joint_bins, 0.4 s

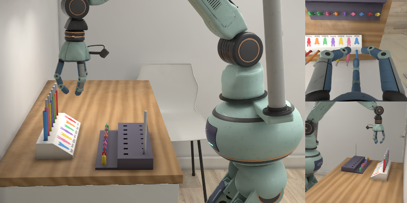R joints -15 27 86 -1 58 -43, 524 149 213, 3 2 -100, 51 86 3, 30, tips 0 -23 147, 20 12 146, -20 12 147. Torso joints 276. Base. Camera 415 1594 558, -9 -96 -26, -100 9 2

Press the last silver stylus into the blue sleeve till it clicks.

102 97 182 121 107 159 55 128 128 128 128 128 128 128 128 128 128 128 128 128
